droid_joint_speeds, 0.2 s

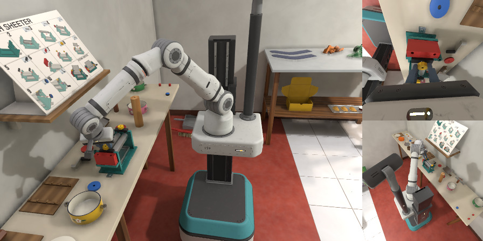R joints 39 38 79 -26 85 -46, 430 -419 137, -53 -14 -84, 25 -97 0, 25. Torso joints 399. Base. Camera 1151 75 713, -84 -20 -51, -20 98 -6

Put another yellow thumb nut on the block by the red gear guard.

[0.08, 0.16, -0.30, 0.25, 0.34, 0.44, 0.87, 0.000, 0.000, 0.000, 0.00]
